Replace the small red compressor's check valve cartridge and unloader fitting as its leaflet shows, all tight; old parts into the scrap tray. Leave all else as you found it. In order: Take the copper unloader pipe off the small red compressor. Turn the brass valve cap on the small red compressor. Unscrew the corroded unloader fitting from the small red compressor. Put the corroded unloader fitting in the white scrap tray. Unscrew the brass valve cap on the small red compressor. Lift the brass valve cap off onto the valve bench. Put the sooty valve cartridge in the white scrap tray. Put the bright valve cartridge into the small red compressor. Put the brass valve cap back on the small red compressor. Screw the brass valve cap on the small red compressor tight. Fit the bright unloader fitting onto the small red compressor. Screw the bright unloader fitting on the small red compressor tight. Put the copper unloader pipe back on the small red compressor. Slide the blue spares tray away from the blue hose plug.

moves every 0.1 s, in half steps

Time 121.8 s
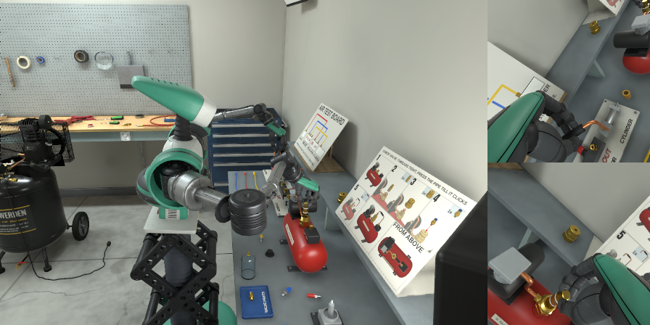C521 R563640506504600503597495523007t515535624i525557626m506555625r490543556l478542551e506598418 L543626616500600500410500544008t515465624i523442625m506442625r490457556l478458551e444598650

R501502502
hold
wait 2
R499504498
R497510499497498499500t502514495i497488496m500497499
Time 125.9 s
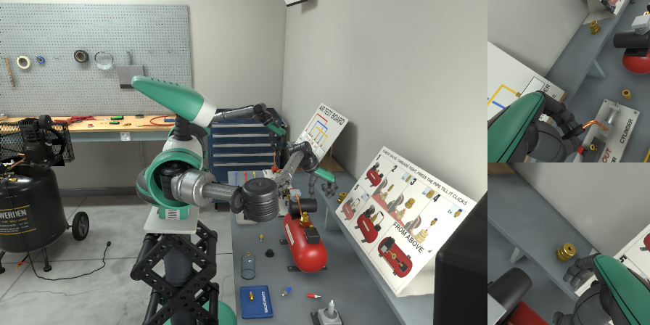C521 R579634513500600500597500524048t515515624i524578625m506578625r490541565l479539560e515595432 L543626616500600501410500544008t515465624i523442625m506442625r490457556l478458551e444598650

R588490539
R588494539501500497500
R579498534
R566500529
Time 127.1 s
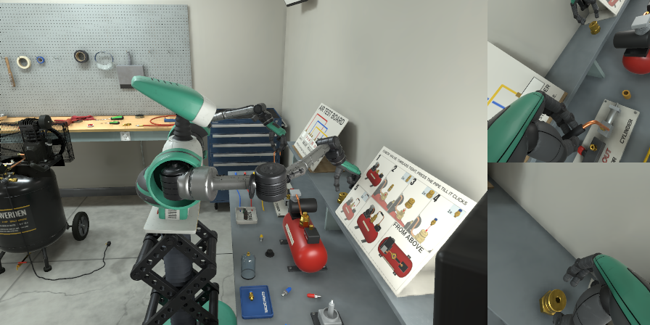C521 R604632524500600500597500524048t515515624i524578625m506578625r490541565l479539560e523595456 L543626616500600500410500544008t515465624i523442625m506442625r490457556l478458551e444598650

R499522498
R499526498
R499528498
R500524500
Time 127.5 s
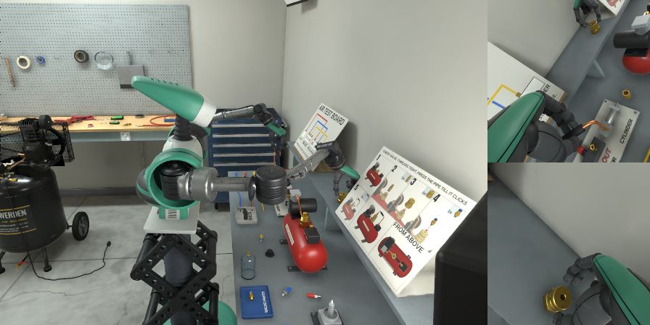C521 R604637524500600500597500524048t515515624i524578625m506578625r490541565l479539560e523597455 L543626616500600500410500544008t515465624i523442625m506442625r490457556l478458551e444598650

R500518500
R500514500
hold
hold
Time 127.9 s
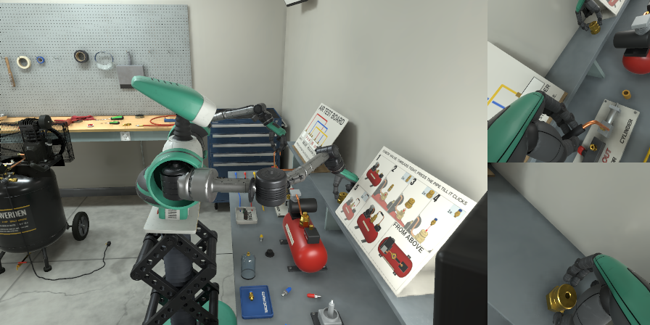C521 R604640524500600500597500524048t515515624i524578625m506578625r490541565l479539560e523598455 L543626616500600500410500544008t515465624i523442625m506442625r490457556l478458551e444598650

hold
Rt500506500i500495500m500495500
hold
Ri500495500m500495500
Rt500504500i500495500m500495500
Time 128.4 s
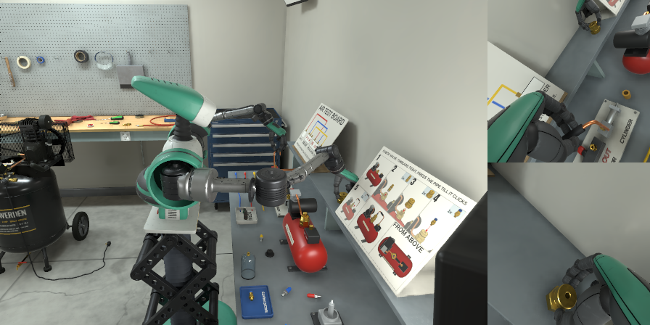C521 R604640524500600500597500524038t515520624i524573625m506573625r490541565l479539560e523598455 L543626616500600500410500544008t515465624i523442625m506442625r490457556l478458551e444598650

Rt500504500i500496500m500495500
Rt500499500i500495500m500495500
Ri500496500m500495500
Ri500501500m500498500
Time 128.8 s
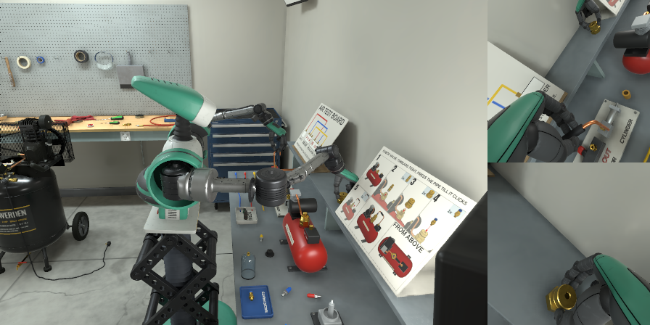C521 R604640524500600500597500524033t515520624i524568625m506567625r490541565l479539560e523598455 L543626616500600500410500544008t515465624i523442625m506442625r490457556l478458551e444598650

Rt501509499i499497499m500498499l500500499
Rt502518496i499494498m500495497r500500497l500500497
Rt502520495i499492498m500493497l501500497
Rt501518496i499492498m500492497
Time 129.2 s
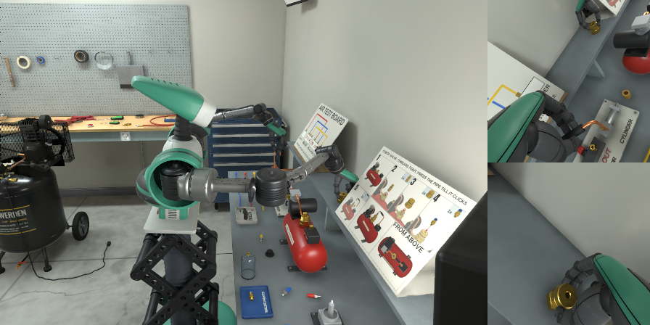C521 R604640524500600500597500524030t515523624i524568625m506567625r490541563l479539557e523598455 L543626616500600500410500544008t515465624i523442625m506442625r490457556l478458551e444598650

Ri499491498m500491497r500500497l501501498
Rl501500498
Rr500500497l500500498
Rr500500497l500500498
hold
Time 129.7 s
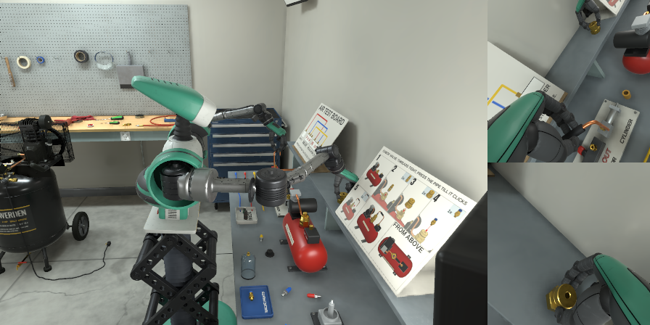C521 R604640524500600500597500524029t515523624i524568625m506567625r491541559l479540554e523598455 L543626616500600500410500544008t515465624i523442625m506442625r490457556l478458551e444598650

Rr499501497l500501498
R498494501
R498488501
R500480500r500501499l500501499
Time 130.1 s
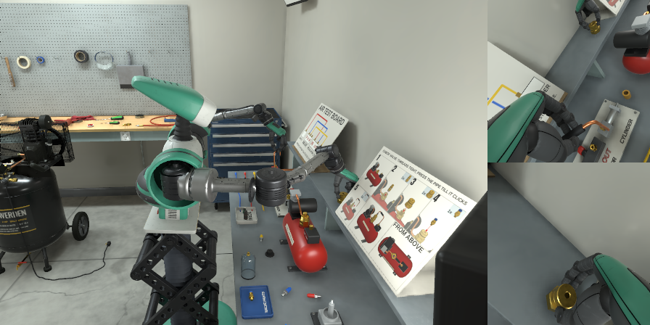C521 R604639524500600500597500524029t515523624i524568625m506567625r490541557l478541552e523598455 L543626616500600500410500544008t515465624i523442625m506442625r490457556l478458551e444598650

R499476498
R499476498t501519495r500501499l500501499
R497482499t501521494i499490497m499491497r500501499
R498488501
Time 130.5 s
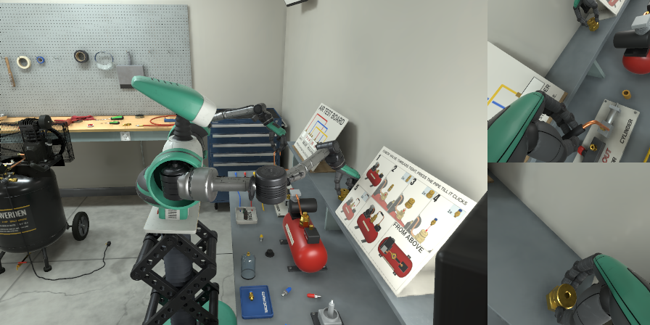C521 R604636524500600500597500524029t515523624i524568625m506567625r490542556l478542551e523596455 L543626616500600500410500544008t515465624i523442625m506442625r490457556l478458551e444598650

hold
Rt501520495m500490497
R500498500
hold
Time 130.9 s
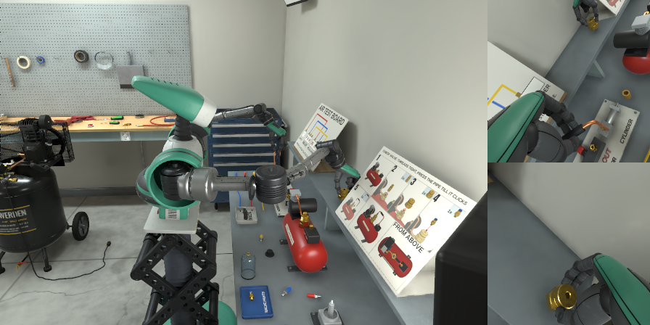C521 R604635524500600500597500524029t515523624i524568625m506567625r490543556l478542551e523596455 L543626616500600500410500544008t515465624i523442625m506442625r490457556l478458551e444598650

R495498498
R486496493
R472496486500496500500
R460496481500490500500
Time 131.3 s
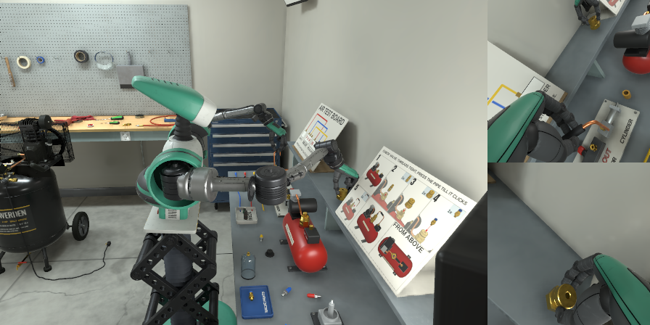C521 R601635523500600500597500525029t515523624i524568625m506567625r490543556l478542551e522596452 L543626616500600500410500544008t515465624i523442625m506442625r490457556l478458551e444598650

R448496477500482500500
R442496474501474502500
R437496474501468502500
R439498473501464502500
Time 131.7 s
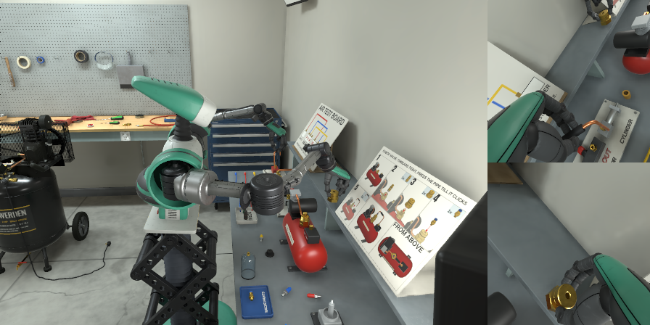C521 R590635518500600500592500540029t515523624i524568625m506567625r490543556l478542551e519597439 L543626616500600500410500544008t515465624i523442625m506442625r490457556l478458551e444598650

R440498475501462502500
R442500474501462502500
R443500476503462501500
R443500476503464501500
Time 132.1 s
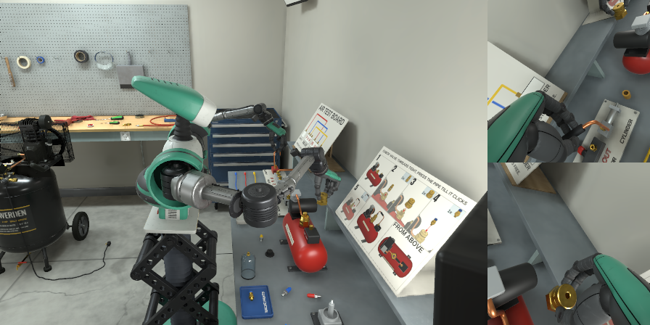C521 R578635513500600501578500562029t515523624i524568625m506567625r490543556l478542551e513599428 L543626616500600500410500544008t515465624i523442625m506442625r490457556l478458551e444598650

R443502476501468502500
R445506476501474502500
R452508480501482502500
R459510483501488502500
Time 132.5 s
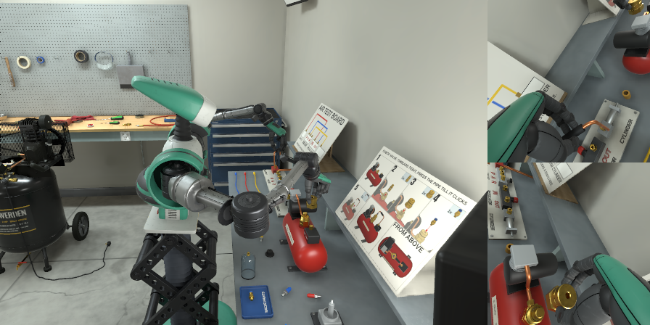C521 R568637508500600501566499575029t515523624i524568625m506567625r490543556l478542551e507601419 L543626616500600500410500544008t515465624i523442625m506442625r490457556l478458551e444598650

R470508487e482496480
R481506491
R489504494
hold
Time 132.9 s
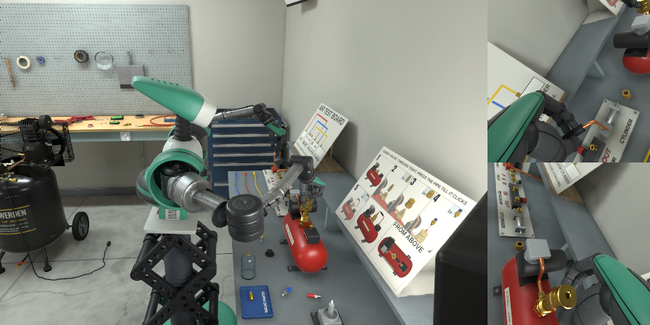C521 R563638506499600502564499577029t515523624i524568625m506567625r490543556l478542551e504601416 L543626616500600500410500544008t515465624i523442625m506442625r490457556l478458551e444598650

hold
hold
R500504500497500499500
R500512500
R498520501
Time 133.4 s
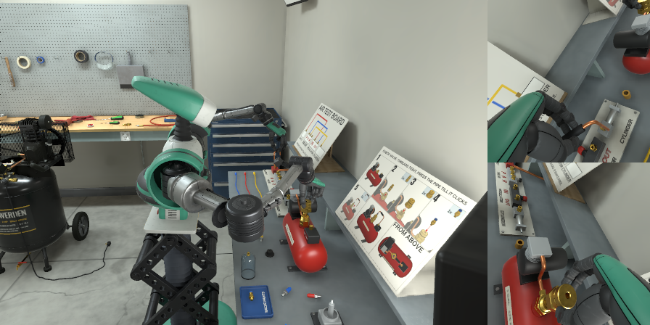C521 R563640506500600500564500577029t515523624i524568625m506567625r490543556l478542551e504601416 L543626616500600500410500544008t515465624i523442625m506442625r490457556l478458551e444598650

R498526501499500498500
R499526498
R499524498t503521494
R500518500
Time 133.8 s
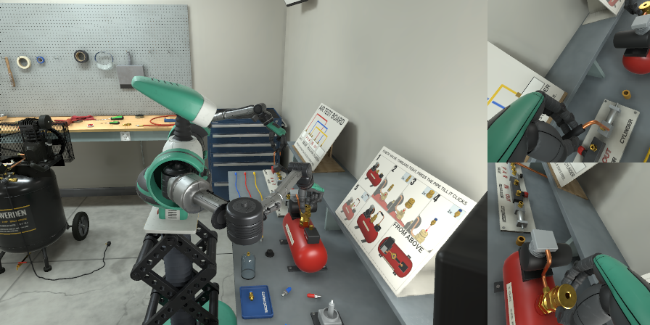C521 R563645506500600500564500577029t515523624i524568625m506567625r490543556l478542551e503603416 L543626616500600500410500544008t515465624i523442625m506442625r490457556l478458551e444598650

R498514501
R498510501
R498508501
hold
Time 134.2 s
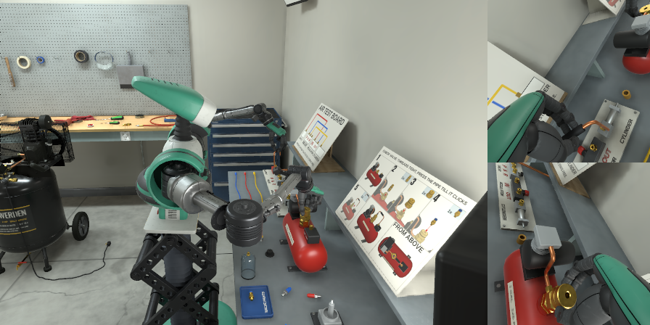C521 R563648506501600500564500577029t516523624i524568625m506567625r490543556l478542551e503604416 L543626616500600500410500544008t515465624i523442625m506442625r490457556l478458551e444598650

R500502500
Rt501520494i498489497
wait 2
R499502498498538501500
R499504498498578501500e509502511
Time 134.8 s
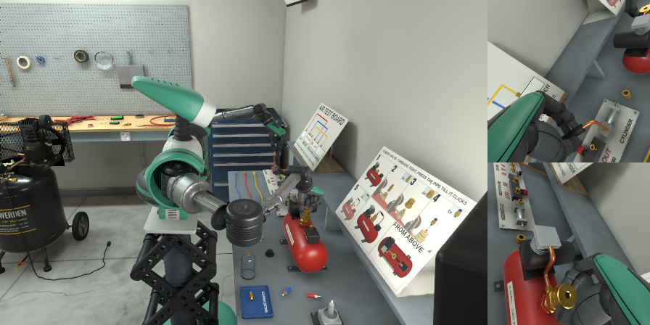C521 R563648506500600500569500572029t515524624i524568625m506567625r490543556l478542551e504604416 L543626616500600500410500544008t515465624i523442625m506442625r490457556l478458551e444598650

R499502498500606500500
R499502498500620500500
R500502500498628501500
R501502502498630501500
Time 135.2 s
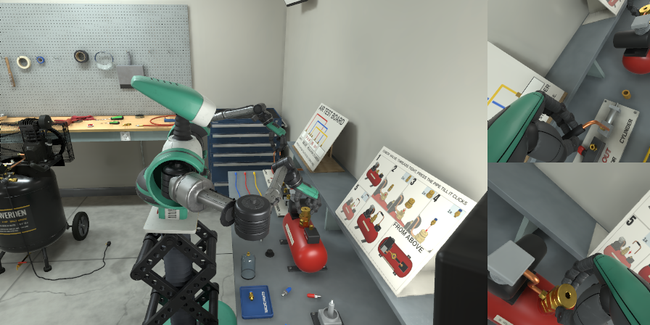C521 R563648506499600500600501501029t515523624i524568625m506567625r490543556l478542551e510604424 L543626616500600501410500544008t515465624i523442625m506442625r490457556l478458551e444598650

R499502503498630501500e561482606
R499502503498630501500e553446608
R499500503496630502500e542420611
R501500502495630502500e527414613
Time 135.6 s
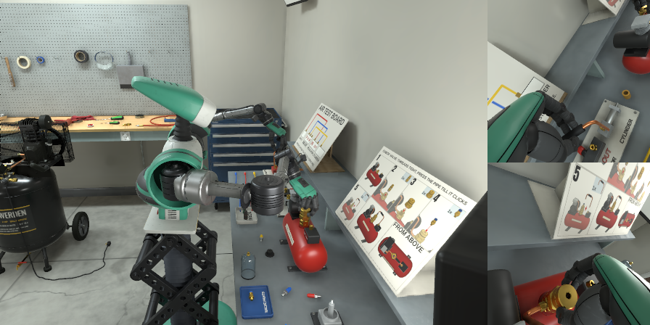C521 R563648506500600501564501423029t514523624i524567625m506567625r490543556l478542551e520596445 L543626616500600501410500544008t515465624i523442625m506442625r490457556l478458551e444598650

R501500502496630502500e514422608
R500500500496630500500e502430602 Le498498501
R500498500497630499500e500460586 Le498500501
R501498502498630501500e501490565
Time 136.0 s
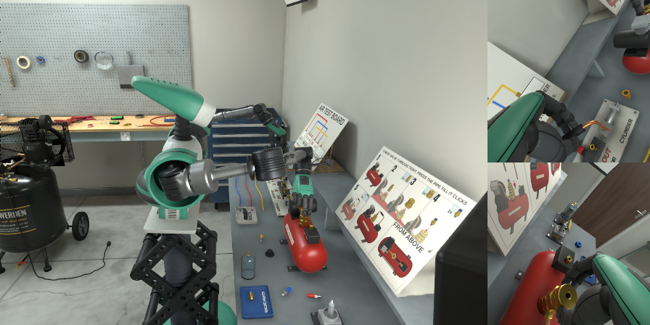C521 R562648506500600500480500402029t513523624i524567625m506567625r490543556l478542551e522583464 L543626616500600500410500544008t515465624i523442625m506442625r490457556l478458551e444598650

R501498502500630500500e504512542
R501498502500630500500
R501498502499630498500
R503498501500630500500
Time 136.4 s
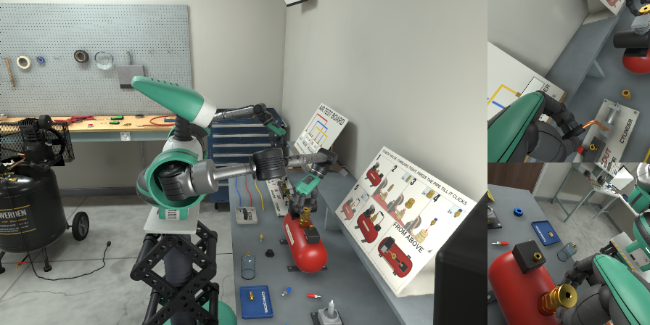C521 R562648507500600500411500455029t514524624i524568625m506567625r490543556l478542551e523587468 L543626616500600500410500544008t515465624i523442625m506442625r490457556l478458551e444598650

R503498501500630500500t504520495m500490496
R502498499502630499500
R502498499502602499500t502510498i499495499m500495498
R502498499503554501500t499500500i500499500m500500501
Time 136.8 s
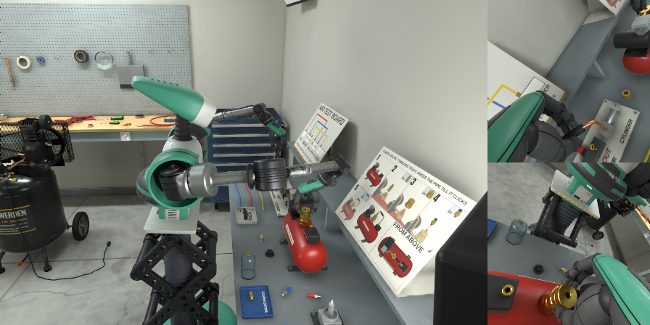C521 R562648507500600500406500535029t514523624i524568625m506567625r490543556l478542551e522588454 L543626616500600500410500544008t515465624i523442625m506442625r490457556l478458551e444598650

R502498499t499499500i500501500m500501500
R502498499500502500500t500498500i500501500m500501500
R502498499500472500500t500498500i500502500m500502500
R500500500500424500500t500497500i500502500m500502500e507500565
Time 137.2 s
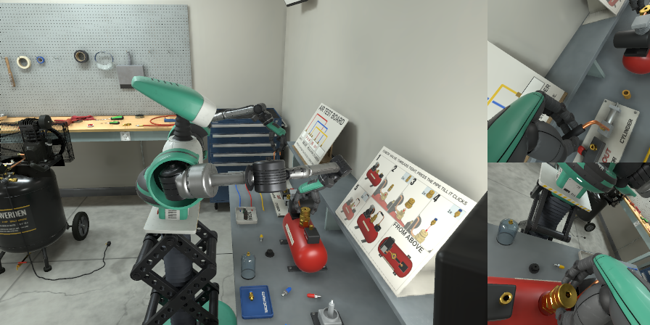C521 R563647506500600500407500536034t514521624i524571625m506570626r490543556l478542551e522589453 L543626616500600500410500544008t515465624i523442625m506442625r490457556l478458551e444598650

R501500502502388499500t501496500i500506500m500507499r500500503l501498502
R499498503500374500500i500505500m500507499r500499504l500499503
R499498503500372500500m500505499r500498507l501498506
R498498501500372500500m500501500l500499504
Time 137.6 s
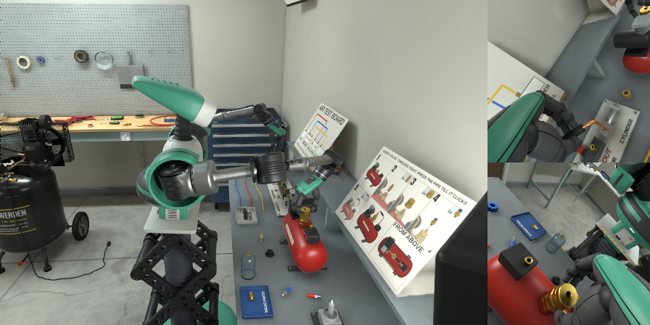C521 R563648507500600501410500457044t514518624i524576625m506577625r490541560l478540554e523588468 L543626616500600500410500544008t515465624i523442625m506442625r490457556l478458551e444598650

R499498498499372498500r500500504e492458510
R499498498499372498500r500500502l500500502
R499498498500370500500m500499500r500500502l501499502
R500500500500372500500l500500502
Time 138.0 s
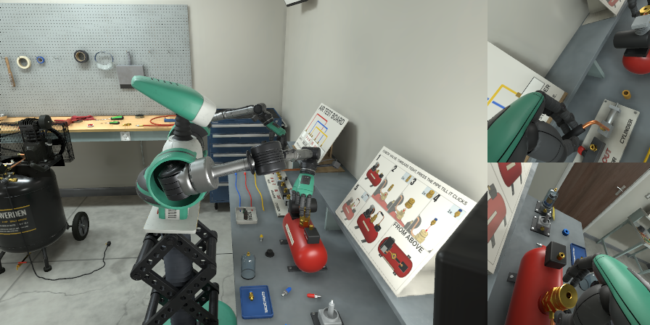C521 R563647506500600501477501403044t515517624i524576625m506577625r490541564l478539558e521579466 L543626616500600500410500544008t515465624i523442625m506442625r490457556l478458551e444598650

R499500498500372500500r500500502l500500502
R499500498500374500500l500500501e476458434
R499500498500374500500
R497500499502374499500
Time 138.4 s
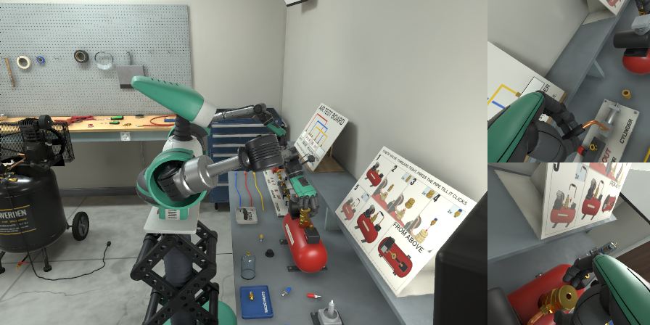C521 R563648506500600500570500428044t515517624i524576625m506576625r490541566l478539560e515571448 L543626616500600500410500544008t515465624i523442625m506442625r490457556l478458551e444598650

R497500499503372501500
R499500498503372501500e454504389
R499500498502376499500
R500498500502384499500
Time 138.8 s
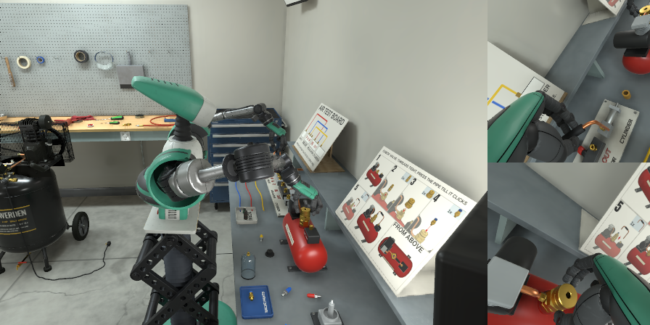C521 R563648506500600499600500498044t515517624i524576625m506576625r490541566l478539560e508572432 L543626616500600500410500544008t515465624i523442625m506442625r490457556l478458551e444598650

R500498500503392501500t500503500i500496500m500497500 Lt501488496i500506498m499506497
R502498499504404500500t500504500i500495500m500496500
R504498498504414500500t500504500m500496500
R504498500504426500500t500503500i500495500m500496500
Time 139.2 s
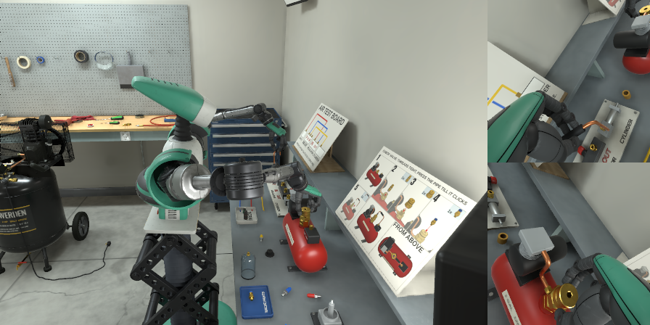C521 R562648506500600499578500563037t515521624i524572625m506573625r490541566l478539560e503578420 L543626616500600500410500544008t515465624i525443625m506442625r490457556l478458551e444598650

R504498500503454501500t500503500i500495500m500496500
R502500499503482501500i500495500m500496500
Rt500498500i499500500m500496500
Rm500496500
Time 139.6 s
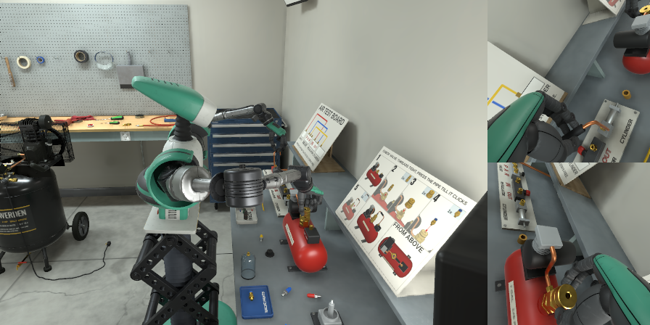C521 R563648507501600500563500578032t515521624i524568626m506569625r490541566l478539560e503581419 L543626616500600500410500544008t515465624i525443625m506442625r490457556l478458551e444598650

Rt500505499i499496499m500499499
Rt501513498i499492498m500495498r500500497l501501498
R499500498500508500500t501510499i500494499m500497499
R499500498498536501500t501511499i499493499m500495499r500500497l501500497e499488503
